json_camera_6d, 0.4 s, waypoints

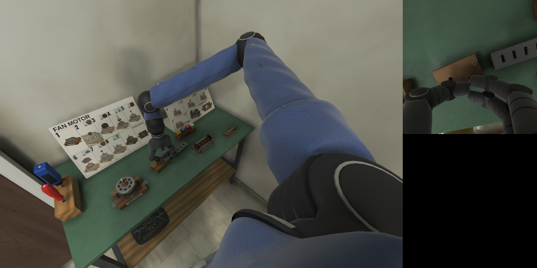R -202 137 874, 0 72 69, 89 -31 32, 0, tips 0 -12 159, 15 9 161, -15 7 160. Base. Camera 757, 0 -73 -69
{"arm": {"position": [-0.202, 0.137, 0.874], "rotation": [-0.448, -0.615, 0.649, 0.894, -0.311, 0.323], "gripper": 0.000, "thumb": [0.000, -0.012, 0.159], "index": [0.015, 0.009, 0.161], "middle": [-0.015, 0.007, 0.160]}, "base": [0.000, 0.000, 0.000]}

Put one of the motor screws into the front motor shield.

{"arm": {"position": [-0.226, 0.133, 0.757], "rotation": [-0.023, -0.688, 0.726, 1.000, -0.020, 0.012], "gripper": 0.000, "thumb": [0.000, -0.010, 0.158], "index": [0.015, 0.007, 0.160], "middle": [-0.015, 0.007, 0.160]}, "base": [0.000, 0.000, 0.000]}
